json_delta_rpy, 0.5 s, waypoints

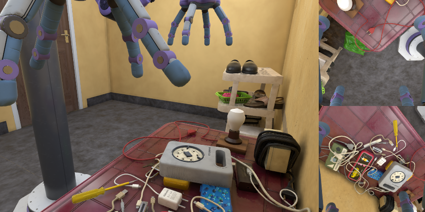R 629 -385 850, 0 0 -100, 13 99 0, 195, tips 0 -110 179, 140 0 163, 0 109 179, -140 0 163. L 664 131 913, 0 0 -100, -13 -99 0, 195, tips 0 110 179, 110 0 179, 0 -110 179, -110 0 179. Camera 831 -609 893, -37 88 -29, 92 39 1

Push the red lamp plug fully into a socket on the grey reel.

{"right": {"position": {"x": 0.0, "y": -0.1, "z": 0.0}, "grip": 0.85, "thumb": {"thumb_x": 0.0, "thumb_y": 16.1, "thumb_z": -0.7}, "index": {"index_x": 5.6, "index_y": 0.0, "index_z": -5.6}, "middle": {"middle_x": 0.0, "middle_y": -20.2, "middle_z": -0.5}, "ring": {"ring_x": -5.6, "ring_y": 0.0, "ring_z": -5.6}}, "left": {"position": {"x": -0.7, "y": 0.4, "z": -22.6}, "rotation": {"roll": -0.7, "pitch": 0.2, "yaw": 3.3}, "grip": 0.85, "thumb": {"thumb_x": 0.0, "thumb_y": -16.1, "thumb_z": 0.3}, "index": {"index_x": -21.3, "index_y": 0.0, "index_z": 0.5}, "middle": {"middle_x": 0.0, "middle_y": 21.3, "middle_z": 0.5}, "ring": {"ring_x": 21.3, "ring_y": 0.0, "ring_z": 0.5}}}
